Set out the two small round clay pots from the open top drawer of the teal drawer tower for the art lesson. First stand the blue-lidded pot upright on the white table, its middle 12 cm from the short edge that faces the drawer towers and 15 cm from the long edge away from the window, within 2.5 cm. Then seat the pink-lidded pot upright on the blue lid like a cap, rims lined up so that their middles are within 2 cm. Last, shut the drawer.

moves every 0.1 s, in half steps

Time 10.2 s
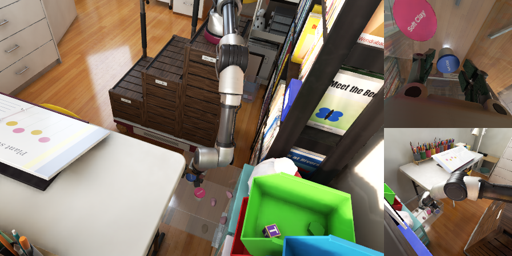C547 R524757415488596527407480531064

R493530507
R496514504
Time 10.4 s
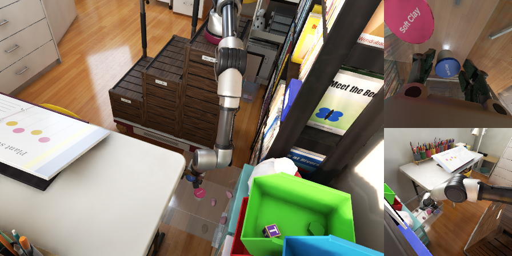C547 R523760415488596527407480531064

hold
hold
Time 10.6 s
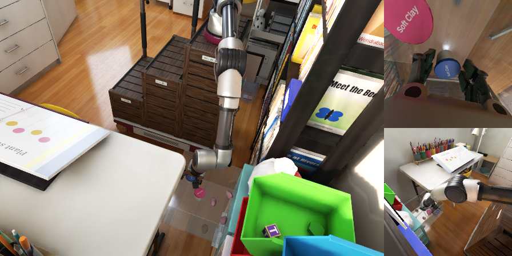C547 R523760415488596527407480531064

R500496500500500500474
hold
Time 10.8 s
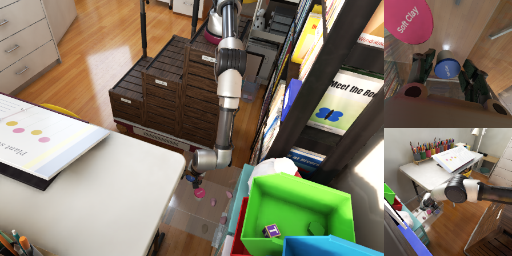C547 R523760415488596527407480531064

hold
hold
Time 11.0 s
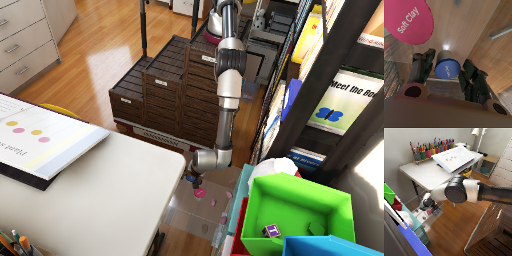C547 R523761415488596527407480531064

hold
hold
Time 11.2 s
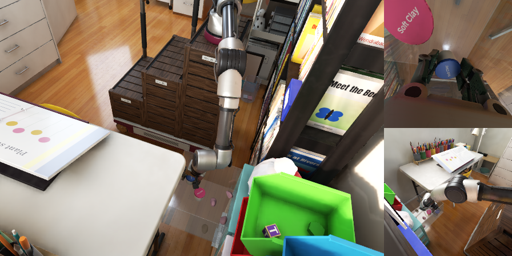C547 R523760415488596527407480531051

hold
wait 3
R503468497
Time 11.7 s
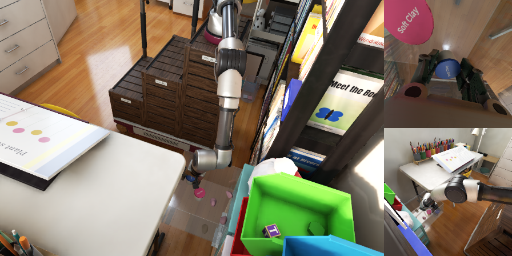C547 R523760415488596527407480531051

R509438490499500501500
R519414479498496506500
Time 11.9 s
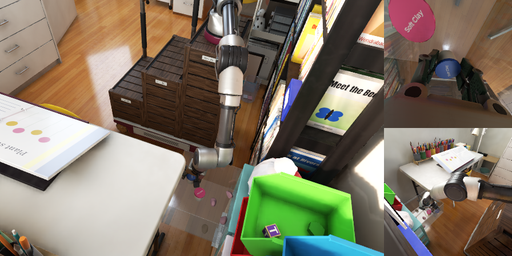C547 R524755414488596526407480531050

R527408476499494510500
R535400467499506507500
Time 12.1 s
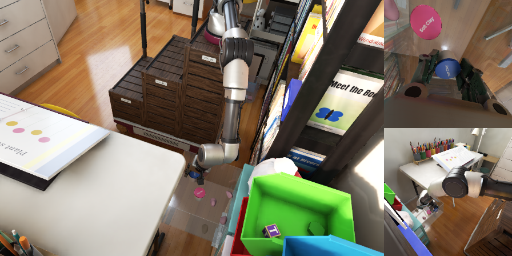C547 R527746411484595525407477529050

R539396462497524503500
R537394464497544497500
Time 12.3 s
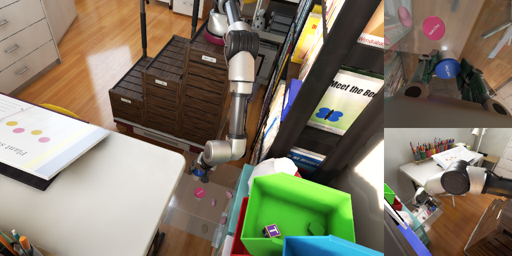C547 R530736407484596525410476536050

R532390470498558496500
R522386472498570493500
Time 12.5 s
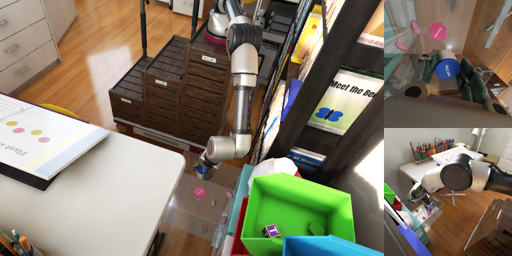C547 R534726404490596526418477553050

R514384472501578493500
R500384470501586493500
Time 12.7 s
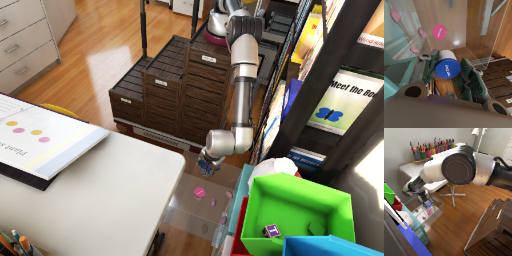C547 R536714401499596527435479573050

R492384469501592493500
R483386468500596494500
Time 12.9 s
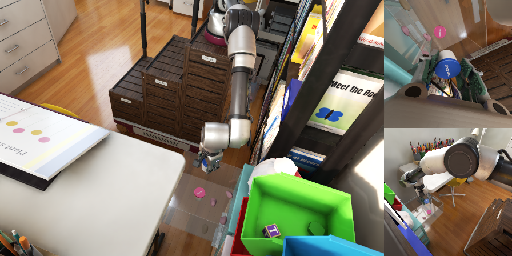C547 R535703398509596526460480590050

R475390467501598496500
R467398468501600496500
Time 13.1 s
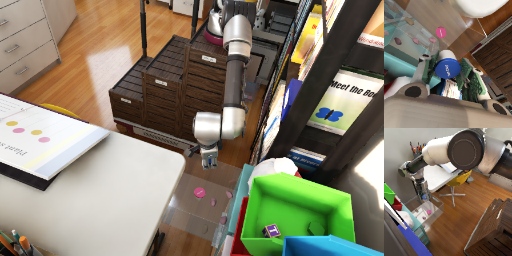C547 R533692394518596521492480598050

R458404469501600496500
R448418468500600497500
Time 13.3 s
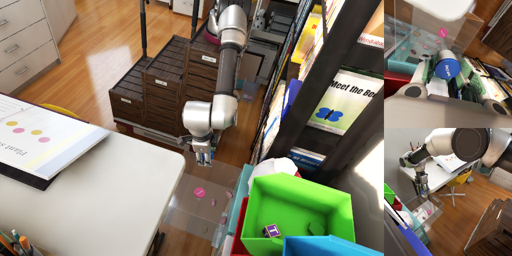C547 R529683391526596513527480594050

R437434468501598499500
R426454469500598500500
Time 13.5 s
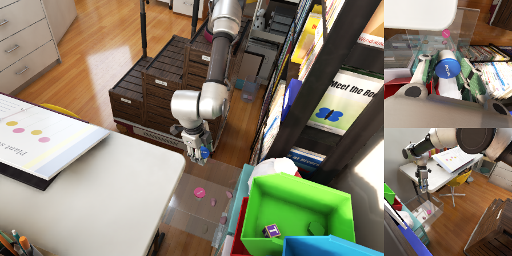C547 R525677388528596506550480584050

R415470470500598500500
R405484472497598500500
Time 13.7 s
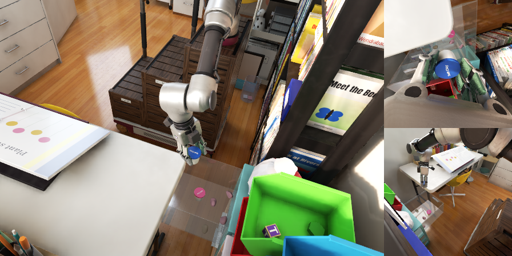C547 R515673384529596494581479555050

R398494474499598501500
R394504475499598501500
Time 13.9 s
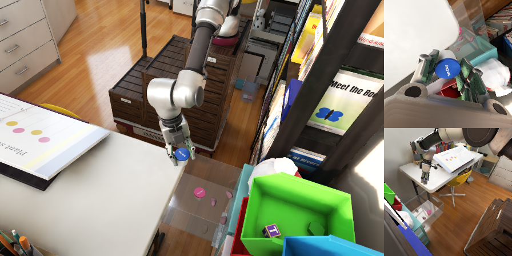C547 R505673381525596485595479524050

R394512475499598501500
R397516478499594501500
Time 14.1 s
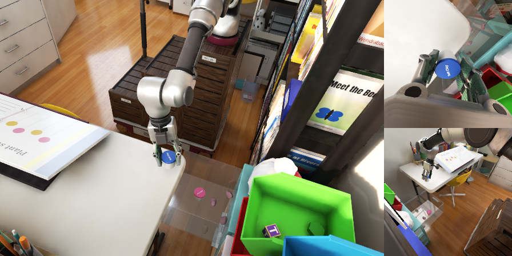C547 R494674378518596477597479491050

R405516480499588501500
R420516485499574501500
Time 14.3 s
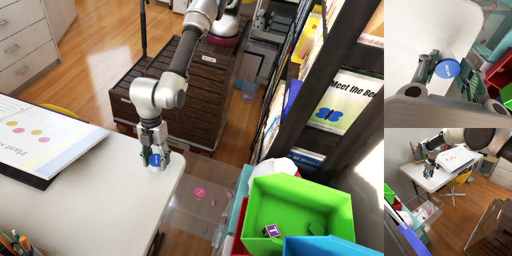C547 R484676376511596473590479461050

R437512490499556501500
R464506495499532501500
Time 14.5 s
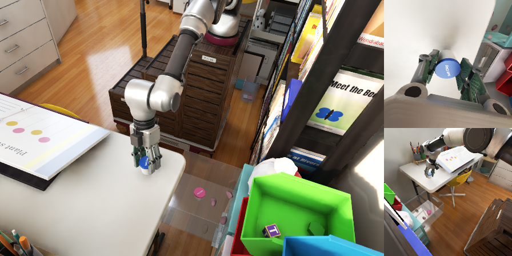C547 R478678374505596471579479443050

R487500499
hold
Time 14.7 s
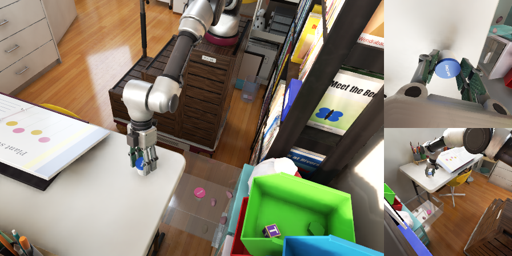C547 R476678374503596471576479439050

hold
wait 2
R502498504
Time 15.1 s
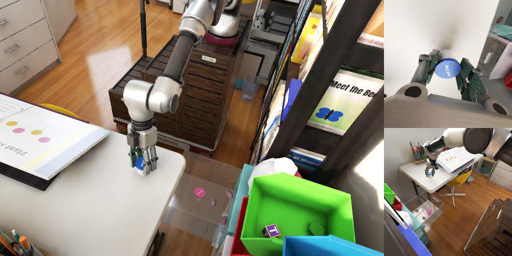C547 R476678374502596471576479439050

hold
hold
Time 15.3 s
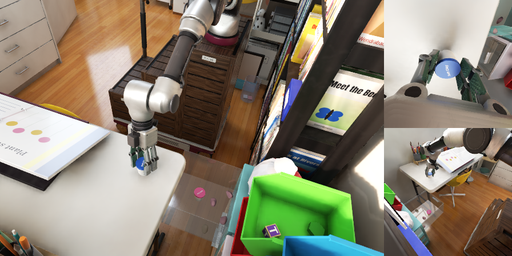C547 R476678374502596471576479439050

hold
R499512501
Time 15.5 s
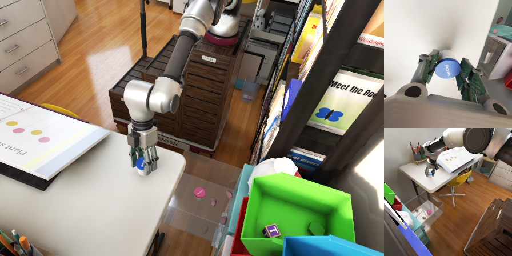C547 R476678374502596471576479439050

R499526501
R500532503
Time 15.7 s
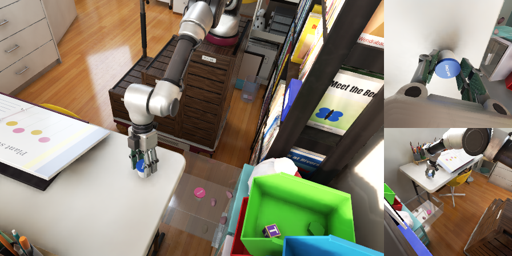C547 R476682374503596471576479439050

R499520501500500500522
R500510503
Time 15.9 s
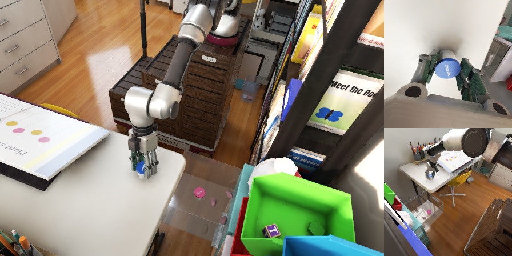C547 R476684374502596471576480439050

hold
hold
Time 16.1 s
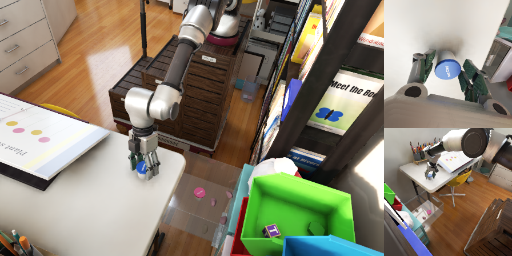C547 R476685374502596471576480439071

hold
hold
hold
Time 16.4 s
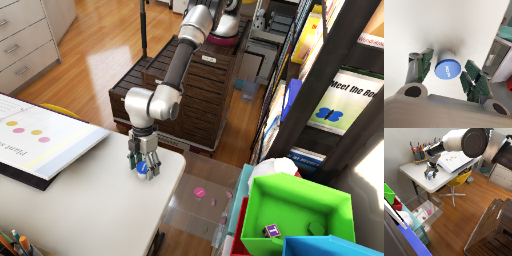C547 R476685374503596471576480439072

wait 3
R497494503
hold
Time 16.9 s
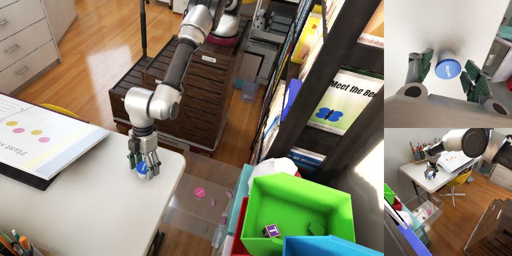C547 R476685374503596471576480439072

hold
hold
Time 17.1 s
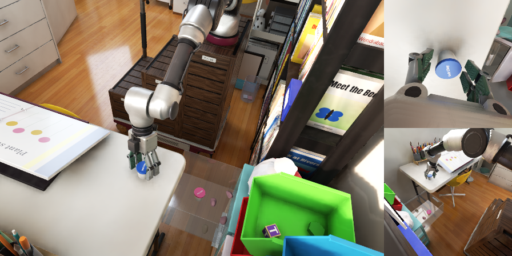C547 R476684374503596471576480439072

R499464507
R502434513500502500500
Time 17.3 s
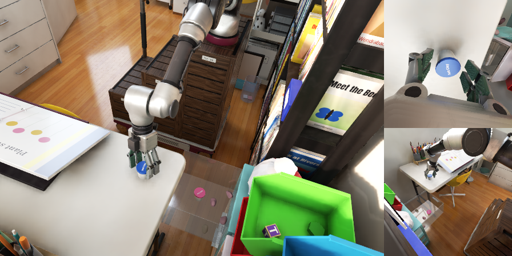C547 R476681375502596471576480439072

R518420522498510496500
R546438530499518492500
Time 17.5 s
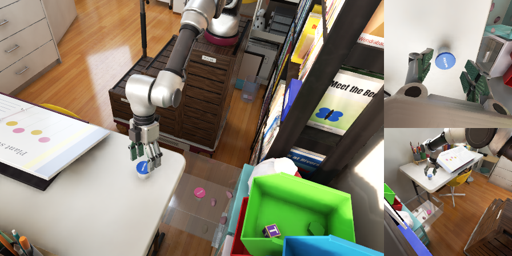C547 R479673377503595470573478436072

R573456538500530484500
R593474543502540480500
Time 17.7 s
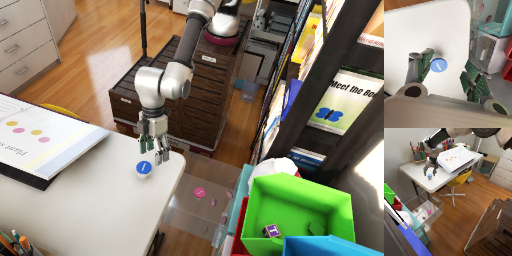C547 R487670381505595470564474428072

R605492545501546477500
R608504545501546477500
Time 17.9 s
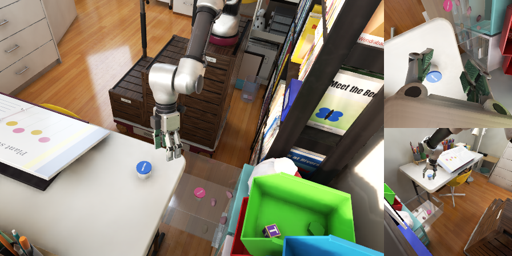C547 R498670385507595469549470418072

R608512545503546479500
R606520540503548479500
